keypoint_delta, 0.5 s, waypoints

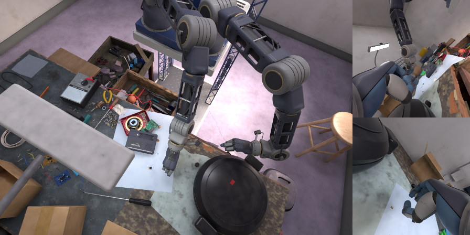R 50 800 131, -7 98 -20, -32 -21 -92, 5, tips 14 27 91, 15 52 92, 5 36 62, -8 34 56. L 275 741 223, -67 74 5, 74 67 -6, 0, tips 18 -37 67, 15 -39 104, 5 -37 62, -9 -34 56. Camera 1639, 8 90 43, 100 -9 0

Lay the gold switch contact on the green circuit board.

R495558487512501533507506524t500500500i500499500m500501500r500500500 L500500501501502499501502499t500500500i500499500m501500500r500501501
